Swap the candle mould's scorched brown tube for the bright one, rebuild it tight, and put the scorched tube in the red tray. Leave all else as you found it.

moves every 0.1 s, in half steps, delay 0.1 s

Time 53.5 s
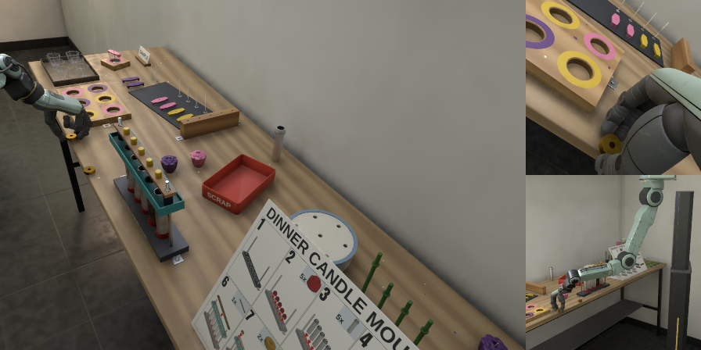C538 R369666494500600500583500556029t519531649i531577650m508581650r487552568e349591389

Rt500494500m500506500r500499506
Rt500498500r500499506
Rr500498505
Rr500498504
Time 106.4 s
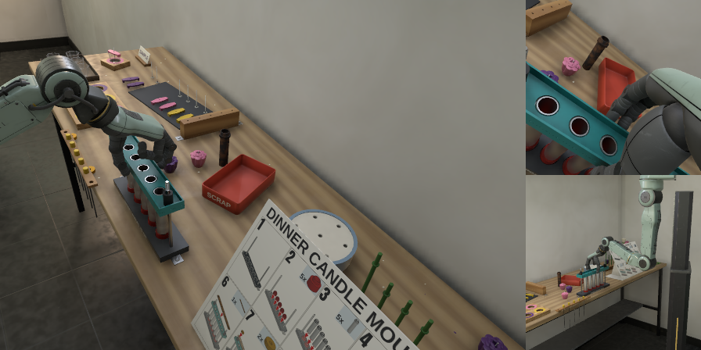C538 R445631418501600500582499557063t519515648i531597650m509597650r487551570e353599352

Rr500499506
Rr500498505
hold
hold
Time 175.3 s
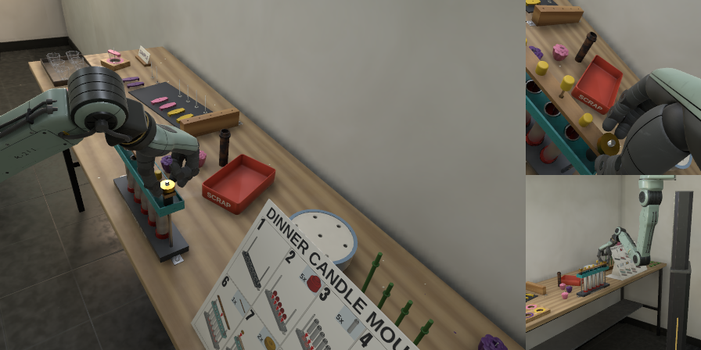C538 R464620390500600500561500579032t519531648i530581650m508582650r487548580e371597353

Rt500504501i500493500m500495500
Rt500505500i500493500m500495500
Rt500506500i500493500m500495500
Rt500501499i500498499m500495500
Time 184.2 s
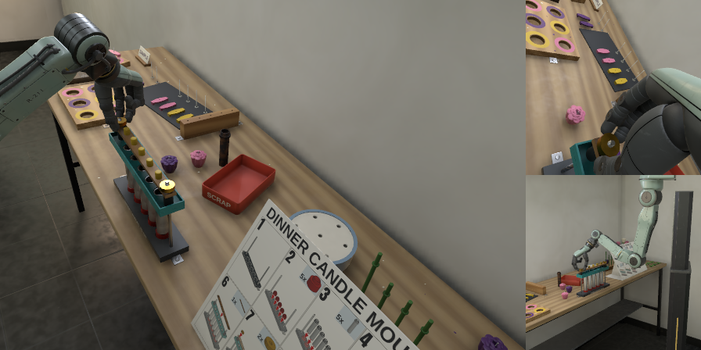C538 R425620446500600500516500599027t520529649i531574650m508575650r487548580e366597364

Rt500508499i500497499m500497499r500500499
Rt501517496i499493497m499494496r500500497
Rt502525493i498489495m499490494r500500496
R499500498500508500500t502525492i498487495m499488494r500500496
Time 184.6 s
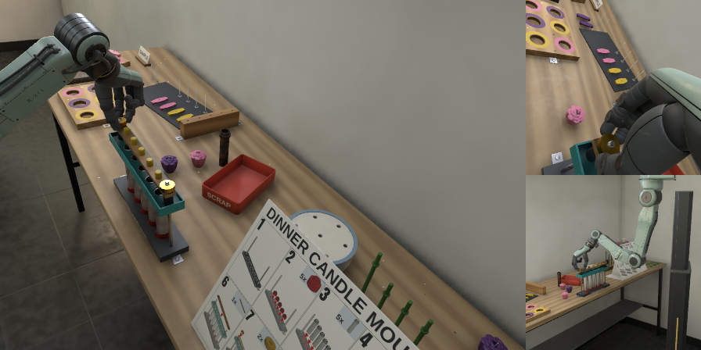C538 R425620446500600500516500599021t520533648i531572650m508574649r487548578e366597364

R500500500500536500500t502520494i498488496m500489496r500500496
R500500500500560500500t501516496i498490497m500491497r500500497
R499498498500566500500t502518495m500491497r500500497
R499500498500568500500t504521494i498489496m500489495r500501497
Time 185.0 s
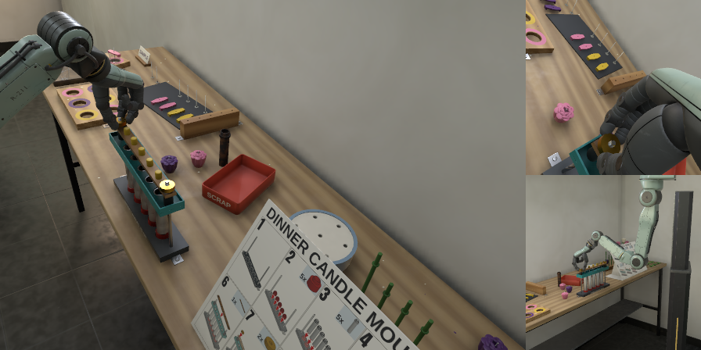C538 R425620446500600500546500589020t518534648i531572649m508573649r487548573e362598362

R500500500500568500500t505523493i497487496m499487495r500501497
R500500500499566498500t506524492m499487494r500501497
R498500501499568498500r500501498
R498500501500570500500i498487495r500501498
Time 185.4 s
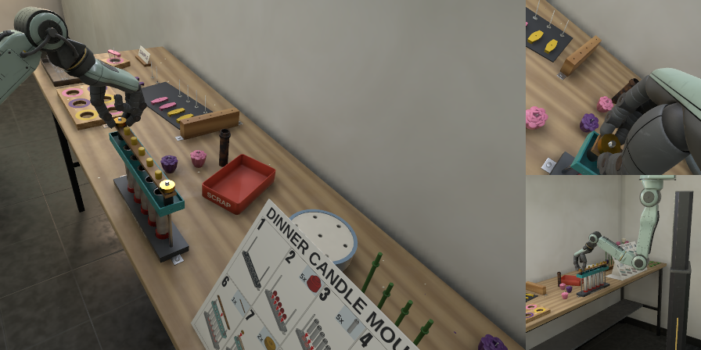C538 R426620446500600500584500554019t518535648i531572650m507573649r487550569e358598361

R500500500500566500500
R499500498498544501500m500486494r499502499
R499500498498518501500
Rt509524492i497489496m498483493
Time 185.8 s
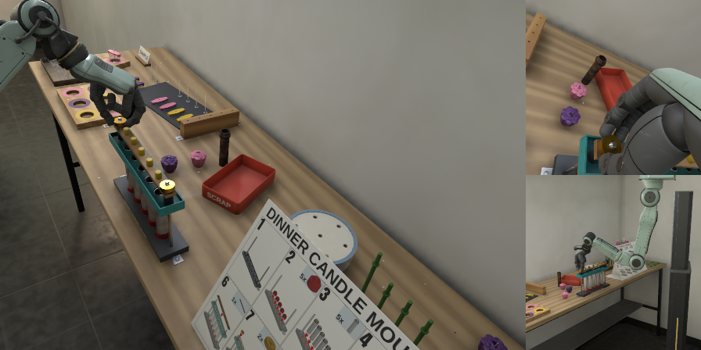C538 R426620447501600500598499518019t516534648i531570649m509576650r486551567e359597367

hold
R499500496499504503500
R499500496499526503500
R499500496501550502500t508521494i499490497m499485494
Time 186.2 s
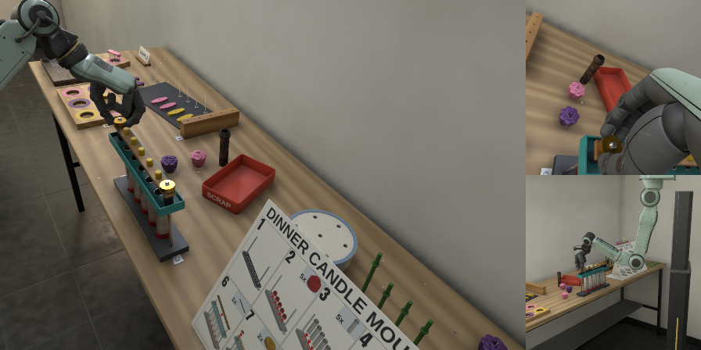C538 R426620447501600500599499515020t517534648i530570649m509576650r486552567e359597367

R498502494499540503500t502509498i500497499m499493497
Rt498500500i500502500m499499499
R498502494499502503500t497499500m500502500
R499502496t497499500i499501500
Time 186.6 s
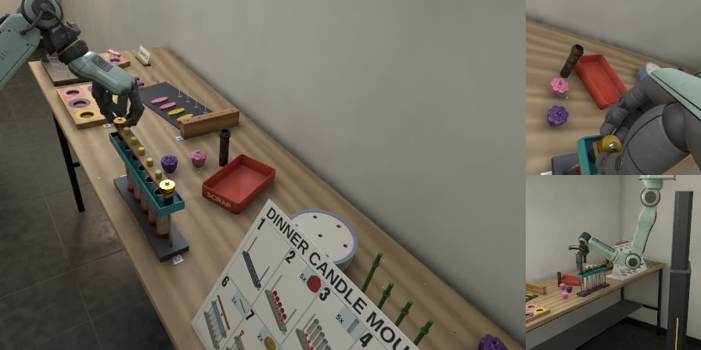C538 R426619447501600500600499493021t519534648i531572649m509577650r486552567e361596372

Rt498499500i500501500m500501500
Rt499497500i500502500m500503500
Rt500495500i500506500m500506500r500499502
Rt501496500i500509500m500506500r501497507
R500500500500496500500t502499500m499505500r501497508
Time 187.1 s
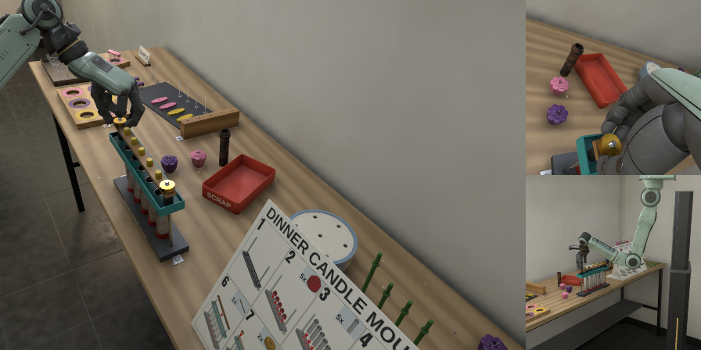C538 R425620446500600500600500493028t517530648i530576650m509579650r486552568e361596372

R500500500500472500500t502502500i500503500m499503500r500498508
R500500500500442500500r500499505
R499500498500428500500i500499500r500500503
R499500498503426501500m500498500r500500502
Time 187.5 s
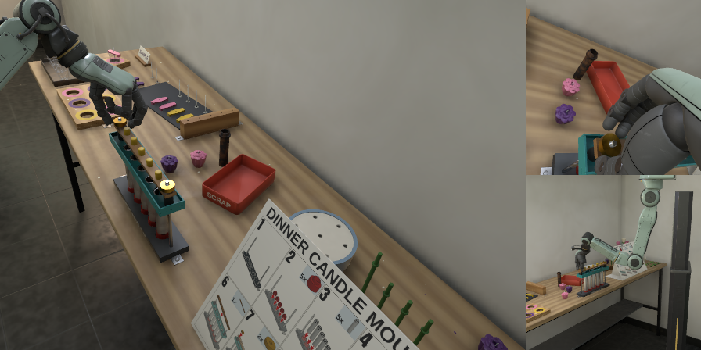C538 R425620446500600499599500516034t519530648i530582650m508584650r486548578e359597368

R500500500503430501500
R501500502502432499500
R501498502502432499500
R502498499500436500500
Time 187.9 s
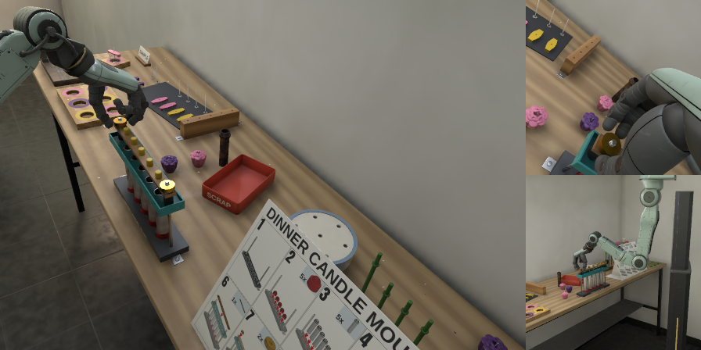C538 R425620446500600500576500565033t519530648i531582650m508582650r486548580e358598361

R502498499502460499500
R500500500503486501500
hold
R500500500500500500500m500499500
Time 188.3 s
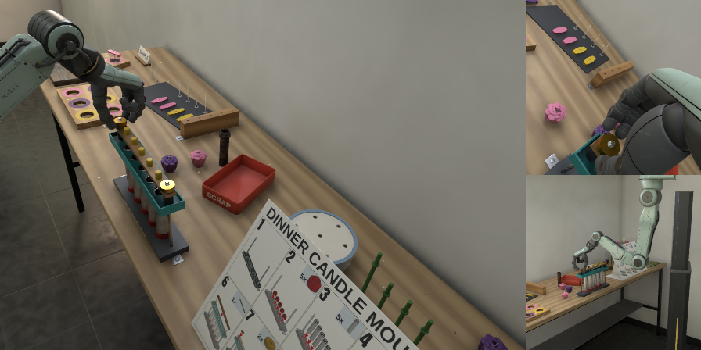C538 R425620446500600500552500585032t519530648i531581650m508582650r486548580e360598361

Rt500503500i500496500m500496500
Rm500496500
Ri500496500m500496500
Rt500498500i500496500m500496500
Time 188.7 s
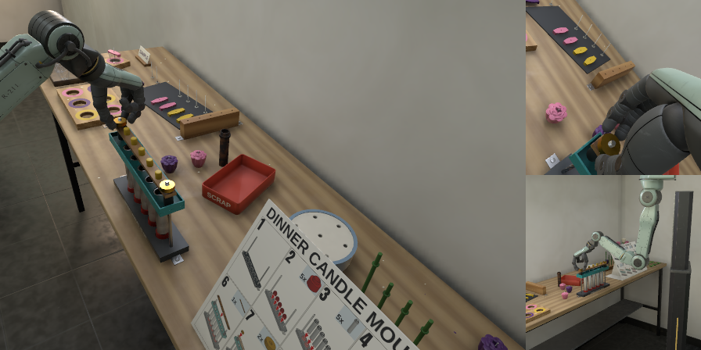C538 R425620446500600500552500585028t519532648i531578650m508579650r486548580e360598361

Ri500496500m500496500
Ri500496500m500496500
Ri500501500m500495500
Ri500501500m500499500
Rt501510498i499495498m500496498r500500499
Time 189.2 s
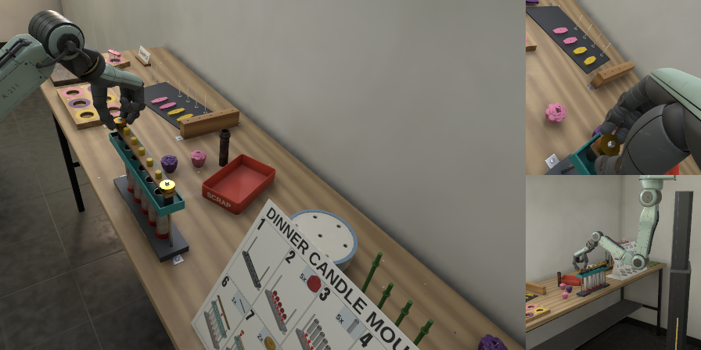C538 R426620446500600500552500585025t519530648i531575650m508573650r486548580e360598361

Rt502521495i499489497m500492496r500500496
Rt502522494i499488496m500490495
R500500500500504500500r500500496
R498500501500526500500i498489497m499489496r500500497
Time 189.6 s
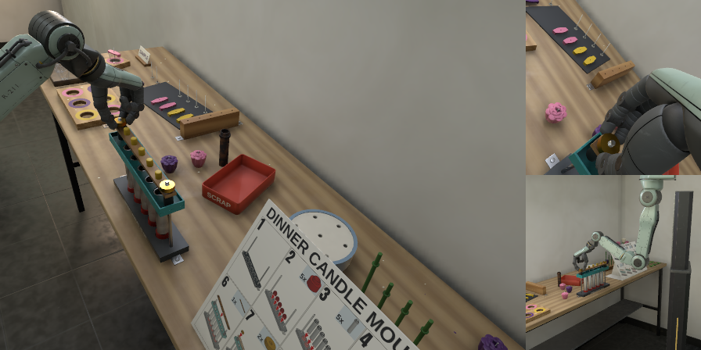C538 R426620446500600500553500585020t519534648i531573649m508573649r486548576e360598361

R498500501500552500500t503521494r500500497
R498500501500564500500t504523493i497488496m499488495r500501497
R500500500500568500500t506521494i498491497m499488495r500501497
R499500498498568501500t507523494i498490497m499486494r500501497
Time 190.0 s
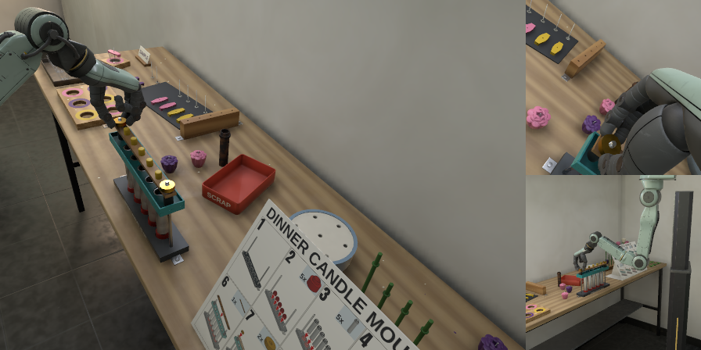C538 R425620446500600501581500558020t516534648i531571649m508574650r486549572e358598361

R499500498498568501500t508527492i498489496m499485493r500501497
R499500498500550500500t507529490i498487495m499482491
R499500496500522500500r500501498
R501500496498506501500m498480491r500502499
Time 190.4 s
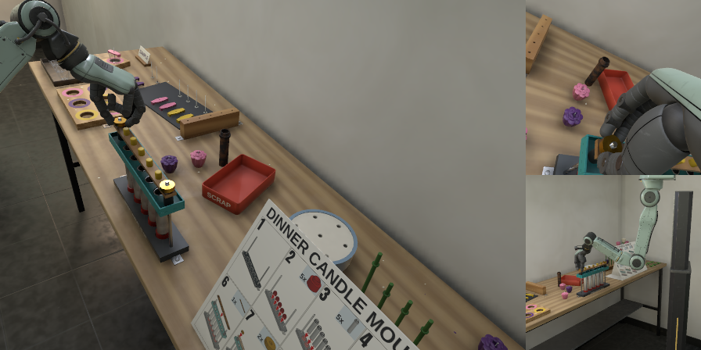C538 R425620447501600501598499521019t518535648i531570649m509576650r486550568e359597366

Rt507529490
hold
R500500494498520501500
R500500494499548503500t507528490i498490496m499481491
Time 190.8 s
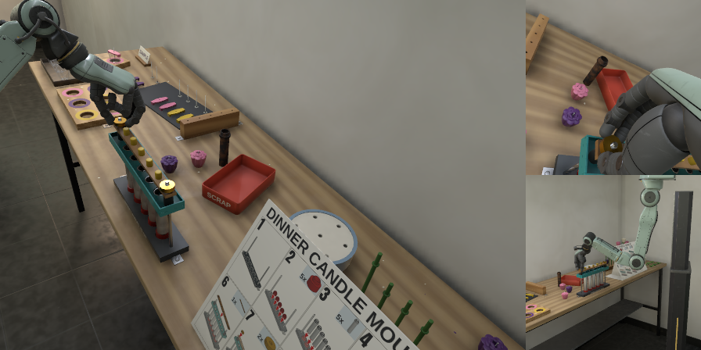C538 R425620447501600501598499518019t517535648i531569649m508576651r486552568e359597366

R500500494499544503500t504513497i499496499m499490496
Rt500499500i500501500m499498499
R499502490i500502500m499499499
Rt500499500i500502500
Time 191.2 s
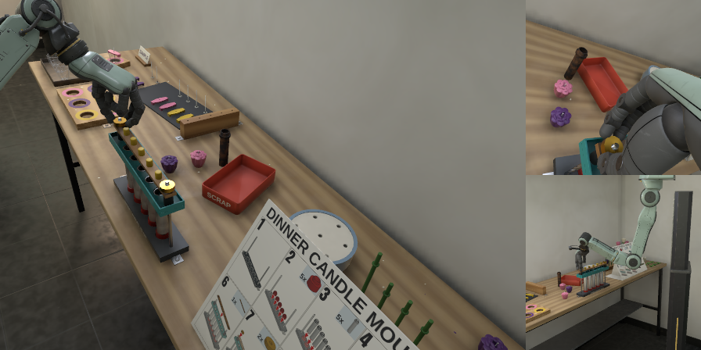C538 R426619447501600501600499496022t517534648i531569649m509579652r486552568e360596372

R497502492499500503500i500501500m499498499
Rt500499500i500502500m499499499
Rt500495500i500507501m498503499r500499501
Rt501496500i500511501m498503498r500498505
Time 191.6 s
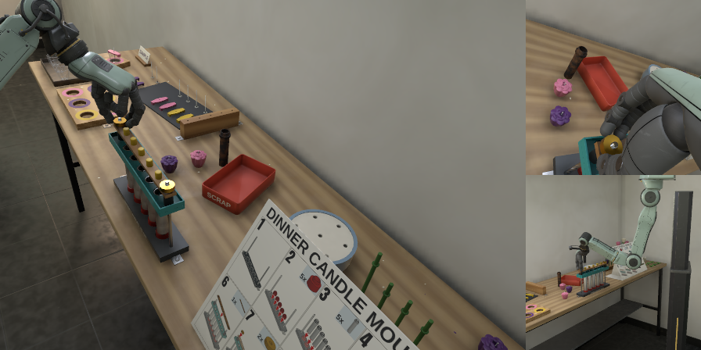C538 R425620447501600501600499496025t517532648i531572649m509581651r486552568e360596372

Ri500508500r500497508
R501500497t501501500i500503500m499499498r500497508
R500500500498476501500m500497498r500499506
R500500500498444501500t501501501m500496499r500500504
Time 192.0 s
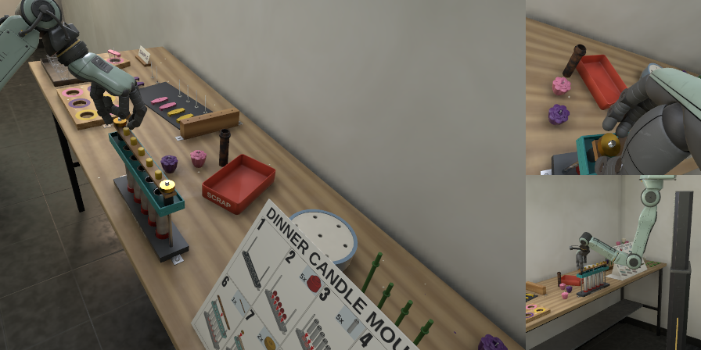C538 R426620446500600500600500499034t518530648i531581650m507584649r486548576e360596371

R499500498500428500500
R499498498502426499500m501499501
R500498500502428499500i500501500
R501500502502430499500
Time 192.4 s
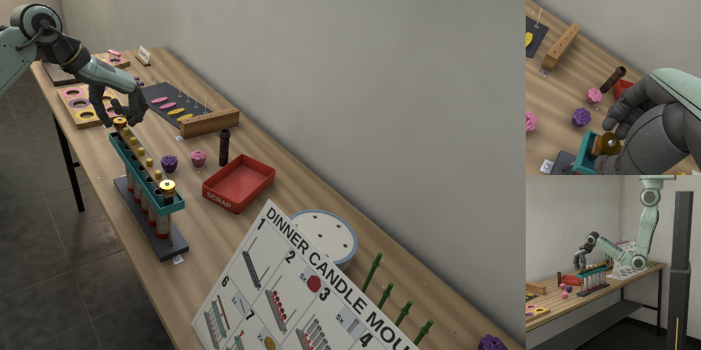C538 R425620446500600499587500550032t519530649i531581650m508582649r486548579e358598363

R501500502503432501500
R500500500501436502500
R502498499502456499500
hold
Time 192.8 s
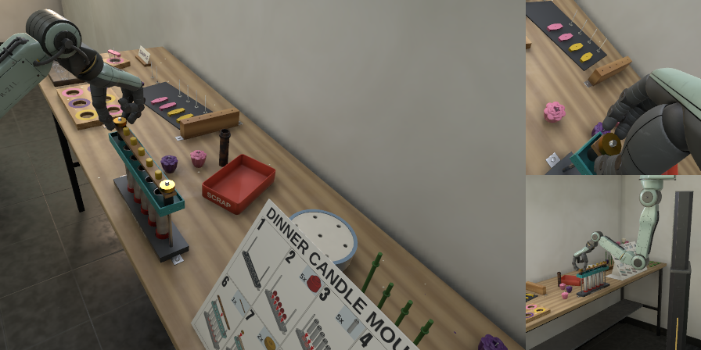C538 R425620446500600499553500585033t519530649i531582650m509582650r486548579e360598361

hold
Rt500502499m500499500
Rt500506499i500496500m500496500
Rt500505500m500495500
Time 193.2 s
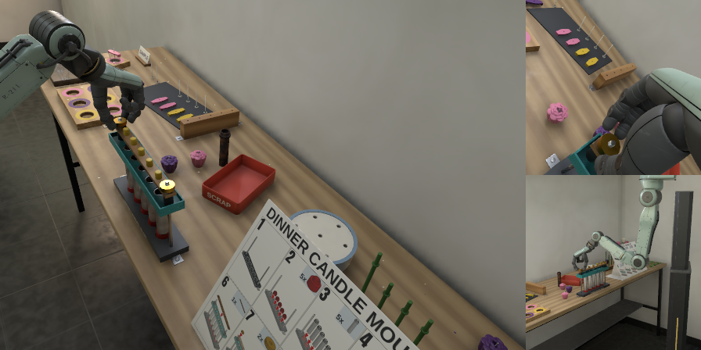C538 R425620446500600500550499586031t519531649i531582650m508581650r486548579e360598361

Rt500499500i500496500m500495500
Ri500496500m500495500
Ri500496500m500495500
Ri500496500m499500500
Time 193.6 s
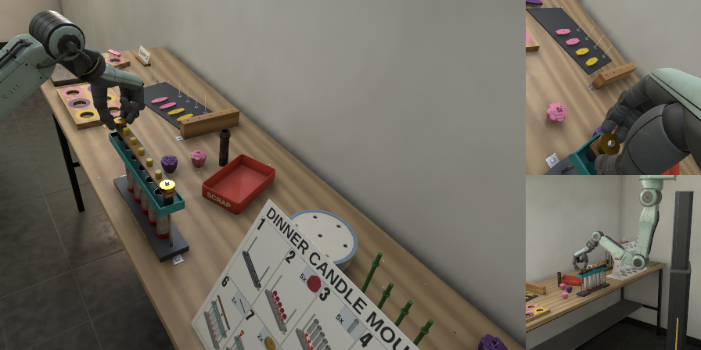C538 R425620446500600501551499586025t519531649i531576650m509575650r486548579e360598361

Ri500496500m500501500
Ri500496500
Rt501504499i499499499m500497499
Rt501511498i499496498m499494498r500500498
Rt502517496i498493497m499492496r500500496
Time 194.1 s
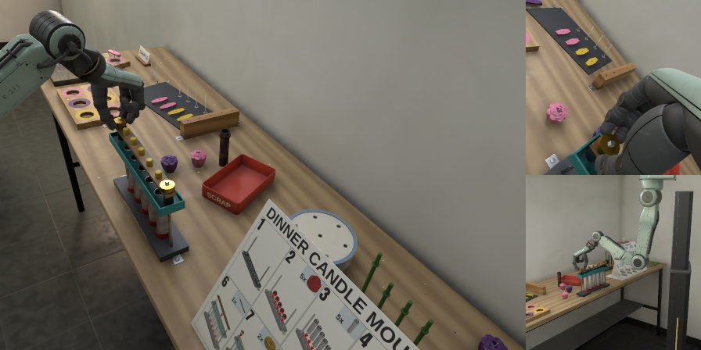C538 R426620446500600500551499586023t519532648i531574650m508574650r486548579e360598361

Rt502519495i498491497m500491496
R500500500500522500500r500500497
R500500500500550500500i499491497r500500497
R500500500500564500500m499491497r500500497
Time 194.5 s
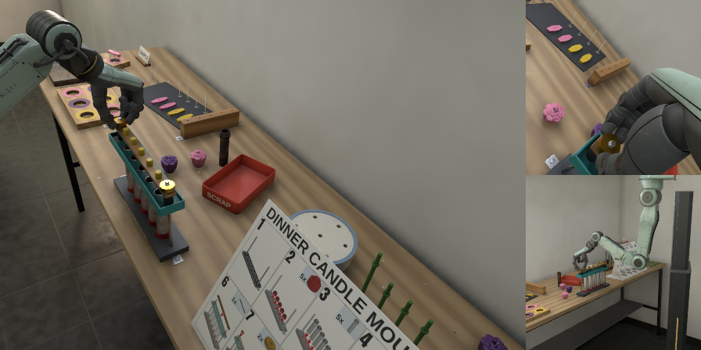C538 R425620446500600500561500579021t518534648i530572649m509574649r486549575e359598361

R500500500500568500500i499492498m499490496r500501497
R501500497498568501500t505519495m499488495r500501497
R501500497498568501500t507521494i498492497m499486494r500501497
R501498497500554500500t509524492i497490496m499484493r500501497
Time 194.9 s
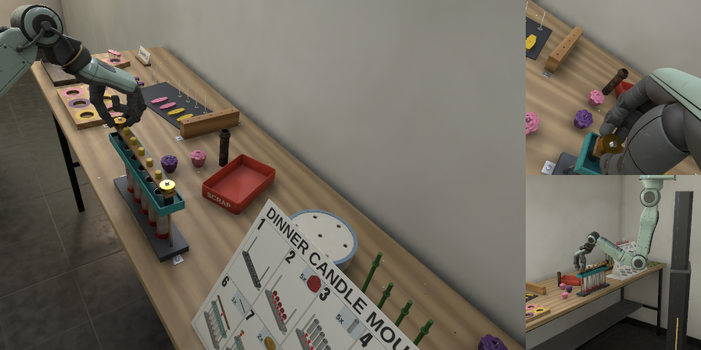C538 R425620446500600500592500540018t514535647i531571649m508575650r486550571e358598363

R499498498499526498500
Rt509525493r500501498
Rr500501499
Rt510525492
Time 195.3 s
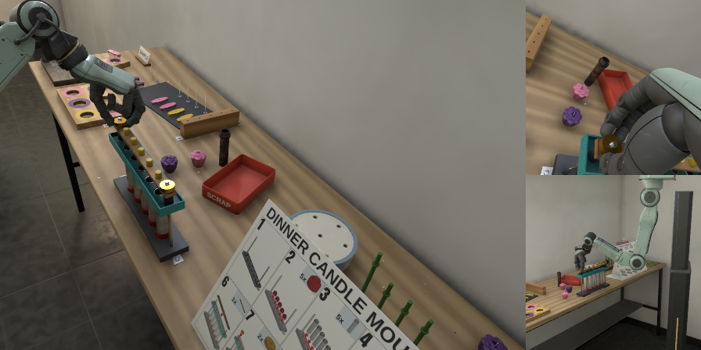C538 R425620447501600500597499523019t515535648i531570649m509576650r486551568e359597366

R501500497499516503500
R501500497499544503500
R499500496500546500500t505513497i499495498m499490496
Rt499500500i501500500m499498500
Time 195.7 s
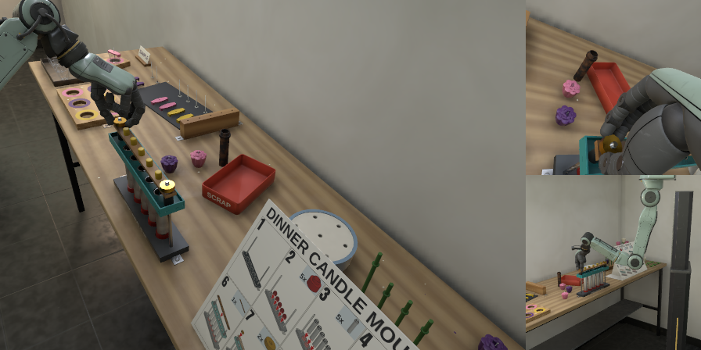C538 R425620447501600501600499504020t516535648i530570649m510578651r486551567e360597369

R500500494i501501500m499498499
R500500494499500503500t501500500i500502500m499498499
R499502496499500503500t501500500m499499499
Rt500499500i499501500
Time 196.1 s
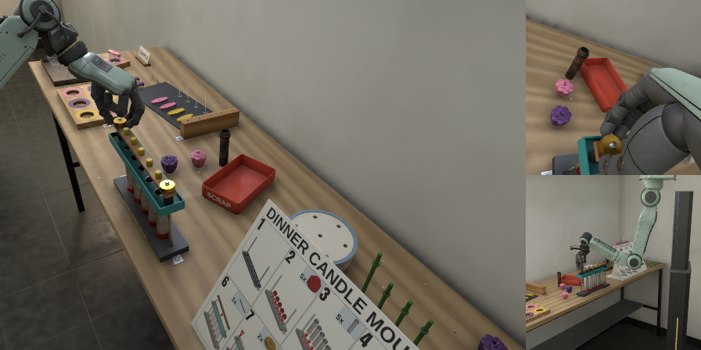C538 R425620447501600501600499499024t515533648i531572649m510580652r486551567e360596371

Rt500495499i500505500m499502498r500500501
Rt502495500i500509501m498503498r500498506
R501500496t503497500i500509501m498503498r500499506
R501498497501482502500t503501501i500504501m498501499r500499507
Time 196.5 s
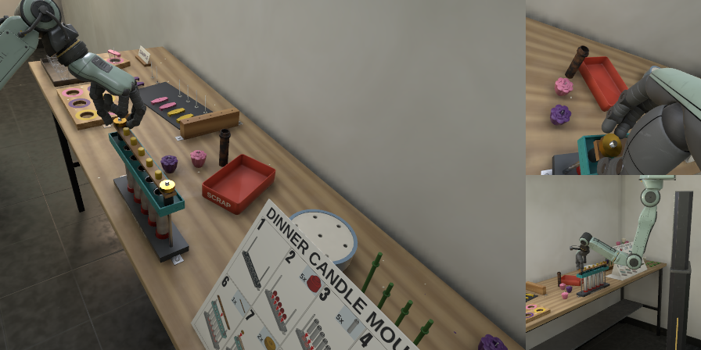C538 R425620446501600500600499499033t516529648i531580650m509583650r486550571e360596371

R500500500500452500500t502502501r500499506
R498500501500432500500m500499500r500499505
R499500498500428500500t501501500m501499501r500499503
R500498500500430500500
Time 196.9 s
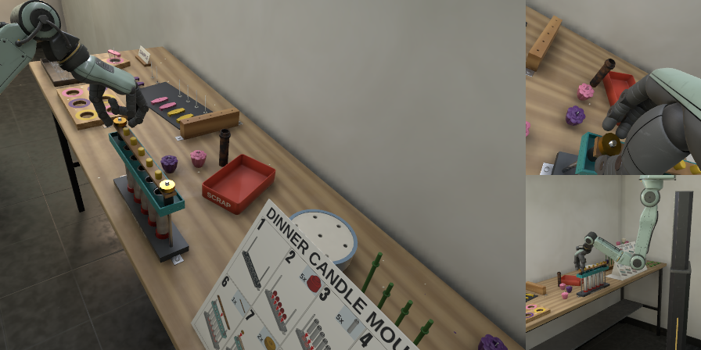C538 R425620446500600500593500536033t519530649i531582650m507583649r486549579e359598365

R500500500502430499500
R501500502502432499500m500499500
R500500500501432502500
R500498500503448501500
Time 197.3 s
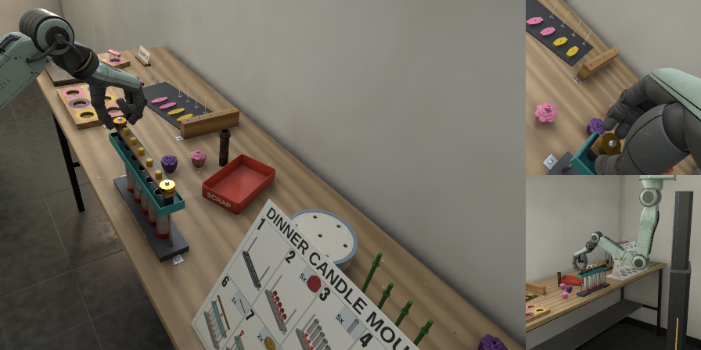C538 R425620446500600499562500578032t519531649i531582650m508582650r487548579e358598360

R502498499502476499500
hold
hold
Rt500503500i500496500m500496500
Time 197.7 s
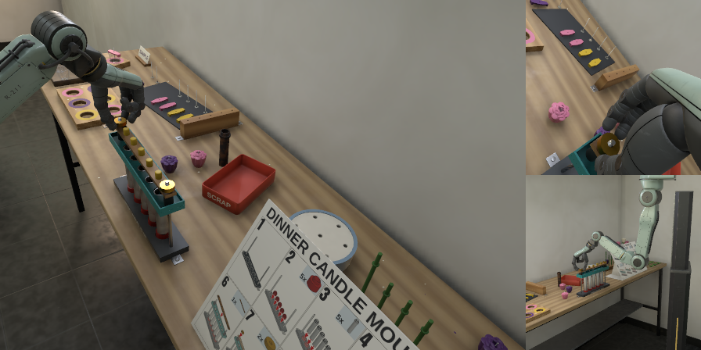C538 R425620446500600500548500588032t519531649i531582650m508582650r487548579e360598361

Rt500505500i500494500m500495500
Ri500494500m500495500
Rt500499500i500494500m500495500
Ri500494500m500495500
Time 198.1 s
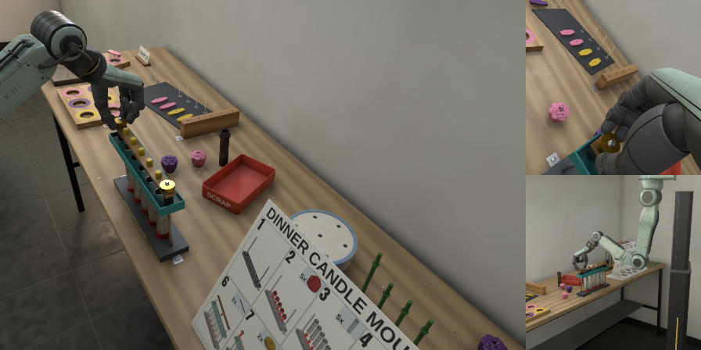C538 R425620446500600500548500588024t519533649i531576650m508577650r487548579e360598361

Rt501505499i499497499m500498499
Rt502517496i499494498m500494497r500501498
Rt503527492i498490496m499490495r500500496
R500500500500516500500t503529490i498488495m499488494
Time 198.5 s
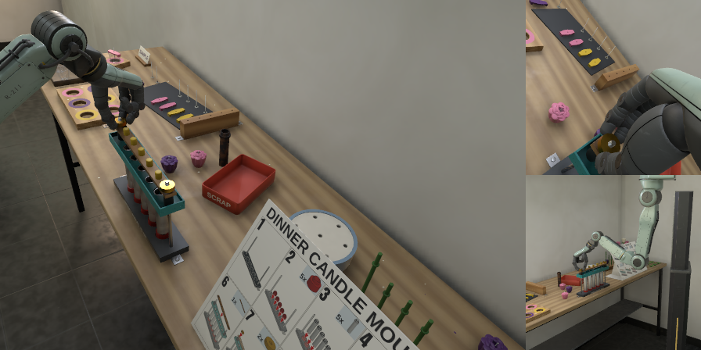C538 R425620446500600500548500588021t520534649i531573650m508575650r486549578e360598361

R501500502500542500500i498486495m499487494r500500497
R501498502500560500500t503528491r500500497
R501498502500566500500r500500497
R502498499500568500500t508527491i497488496m500487495r500501497
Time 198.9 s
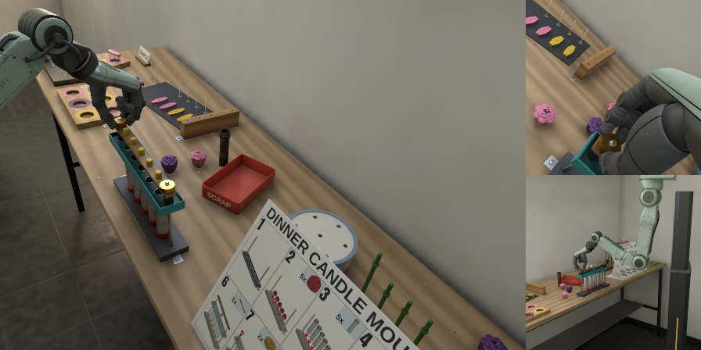C538 R425620446500600500574500567017t514536648i532571649m507575649r487549574e358598361

R504498499499570498500t511527491r500501497
R504498499499562498500t514527491i497490496m500485494r500501497
R503498497500536500500t516527491r500501497
hold
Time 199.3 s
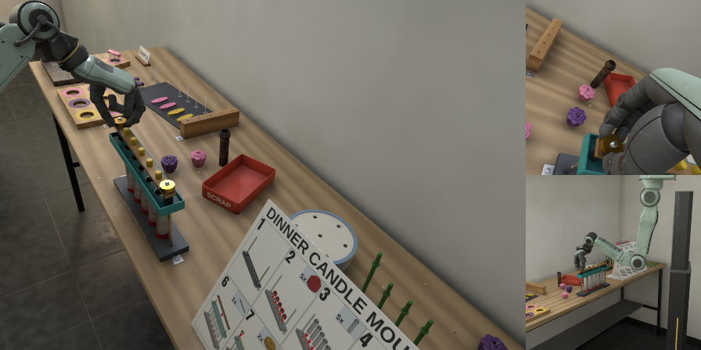C538 R425620447501600500596499527017t512537648i532570649m509576650r486550570e358598365

Rt515527491m498484493r500501498
hold
R501500497498510501500t516528491r500501499
R503500497498536501500
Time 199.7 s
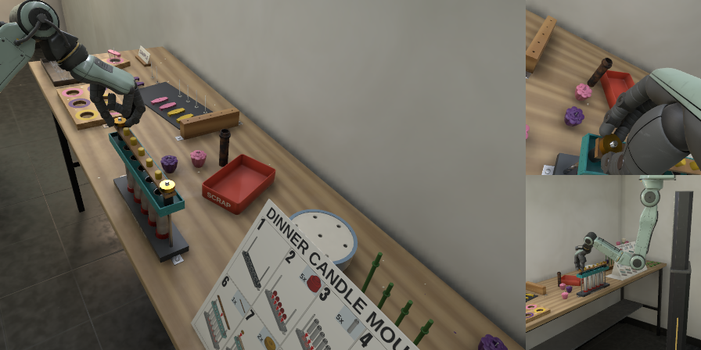C538 R425620447500600501597499525018t513536648i532570649m509576650r486551567e358598365

R503500497498550501500t511519495i498493498m499489496
R503500495498532501500t503505499i499499500m499496499
R504500492499510503500t498500499i500502500m499498499r500499500
Rt495499499m500499499
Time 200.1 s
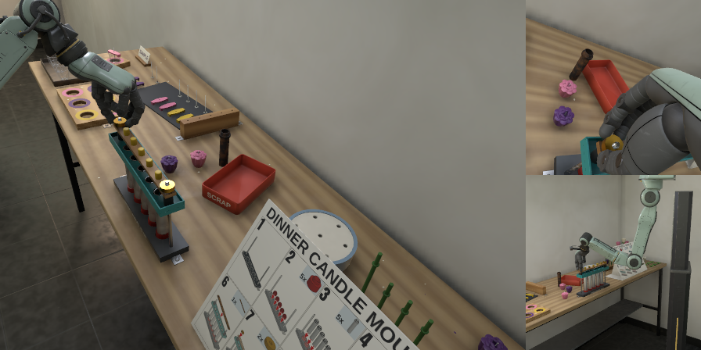C538 R425620448501600500600499502019t518536648i531569649m509579651r486551567e360597370

R501500489t496499499i501502500
Ri500502500m500500499
Rt497499499i500504500m499502499
Rt501496500i500509500m499504500r500499505
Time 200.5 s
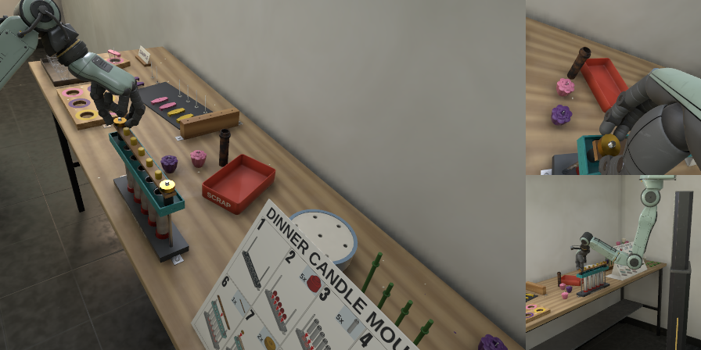C538 R425619446500600500600500501025t514532648i532573649m509579650r486551567e360597370

Rt504496501i499510500r500497507
R500502500500490500500t505499501i499505501m500501500r500498508
R500502500500462500500t504501501r500500507
R500500500500436500500
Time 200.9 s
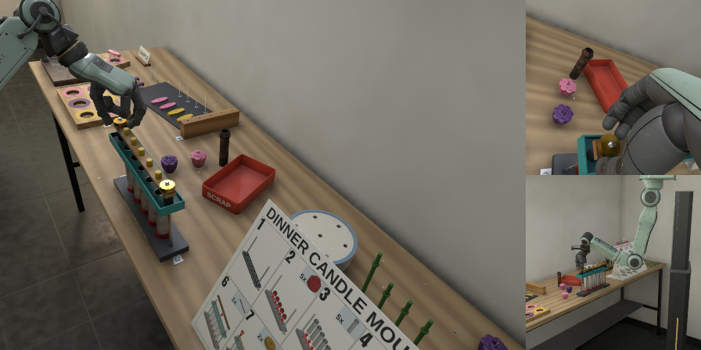C538 R425620446500600500600500508034t517529648i531583650m508582650r487548575e360597370

R500498500500428500500r500500503
R499498498500430500500
R500500500502432499500
R501500502503434501500
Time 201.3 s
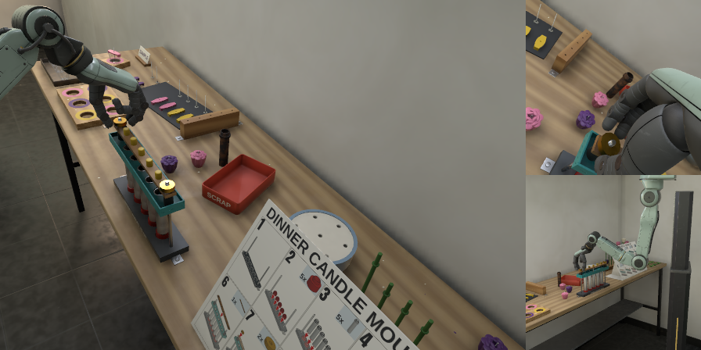C538 R425620446500600499582500558033t519530649i531582650m508582650r487548579e358598362

R500500500501434502500
R502500499502440499500
R502498499502464499500
hold
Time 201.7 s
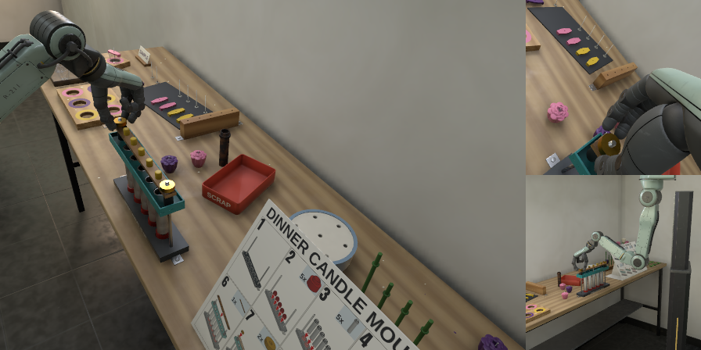C538 R426620446500600500547500588033t519530649i531582650m508582650r487548579e360598361

hold
Rt501503500i500497500m500497500
Rt501506500i500494500m500494500
Ri500494500
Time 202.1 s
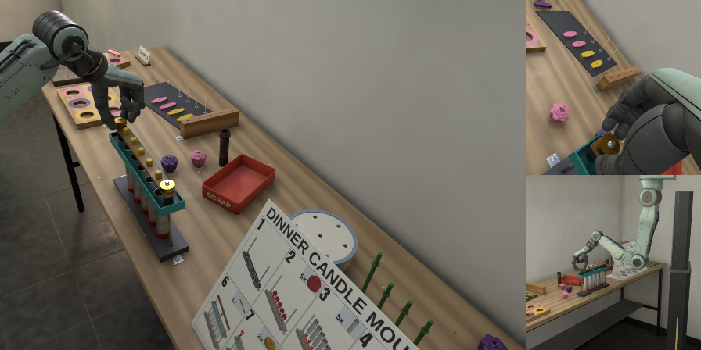C538 R425620446500600500546500589029t519532649i531580650m508580650r487548579e361598361

Rt500500499i500494500m500494500
Ri500494500m500494500
Ri500499500m500494500
Rt501510498i499496498m499497498
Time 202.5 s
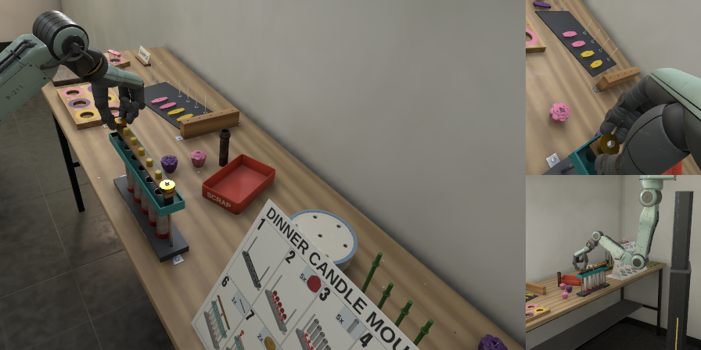C538 R426620446500600500546500589023t519531648i531574651m509573651r487548579e361598361

Rt502523494i498491496m499493495r500501497
Rt503531490i498486495m499489494r500500496
Rt503524493i498489496m500491496
R500500500500506500500i498488496r500500497
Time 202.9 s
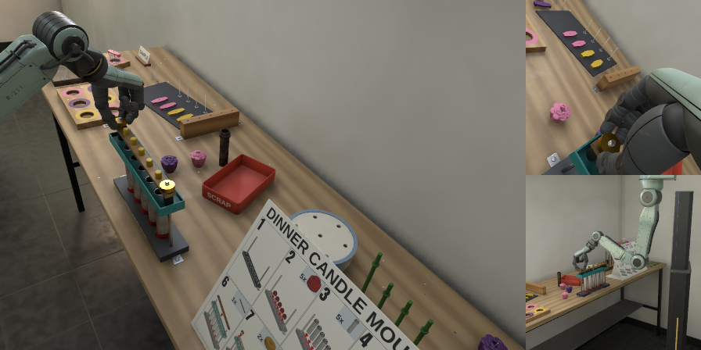C538 R425620446500600500546500589019t519535648i531574650m508573649r487549576e361598361

R500500500500530500500r500500497
R498500501500556500500r500500497
R498500501500566500500t505524492m499489495r500501497
R500500500500566500500t509527491i497488496m499486494r500501497
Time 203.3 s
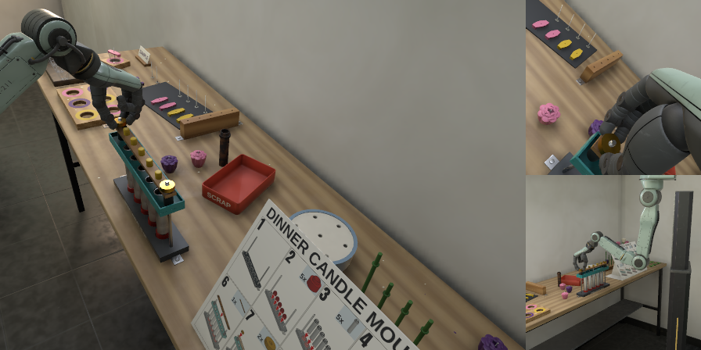C538 R425620446500600500569500572020t514535648i532572649m509575650r487548572e359598360

R502500499500568500500t512530490i497487495m498483492r500501497
R504500499497570499500t513531489m498481491r500501497
R503500497498574501500m498480491
R503498497500570500500t509523493i498492497m499486494r500501499
